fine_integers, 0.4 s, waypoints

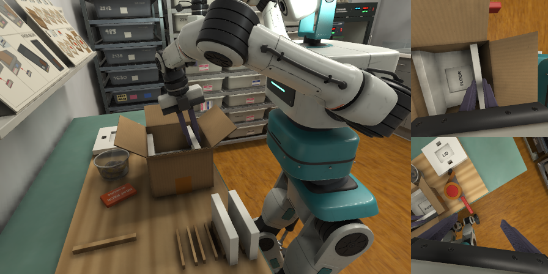R 330 -390 328, 0 0 -100, -50 -87 0, 128. L 390 -57 134, -20 -3 -98, -96 -16 21, 18. Base. Camera 401 632 488, -7 -89 -45, -100 9 -3
32950,-39043,32817,30320,-8147,9,12800,38966,-5677,13413,22733,-19205,-2021,1777,0,0,0

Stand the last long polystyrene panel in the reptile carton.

32926,-39056,32808,30322,-8147,9,12800,38472,-5699,12388,22745,-19200,-2001,3277,-1,1,3
